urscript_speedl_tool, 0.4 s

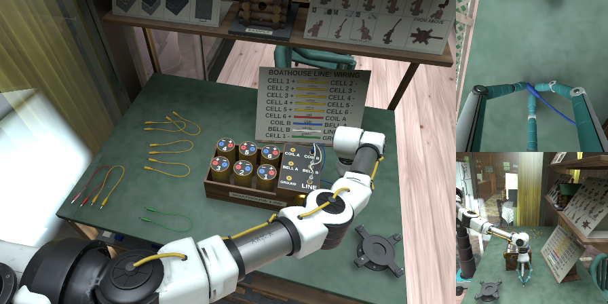R 417 977 576, 29 96 -4, -87 28 40, 15, tips 0 -18 200, 11 7 199, -9 6 199. Base. Camera 992, -3 78 62, 100 3 0

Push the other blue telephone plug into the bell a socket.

speedl(in_tool([0.000, 0.000, 0.000, 0.00, 0.00, 0.00]), a=5)
rq_move(254)
set_thumb([0.000, 0.000, 0.000])
set_index([-0.002, -0.010, 0.005])
set_middle([-0.015, 0.003, 0.008])
set_base([0.000, 0.000, 0.000])
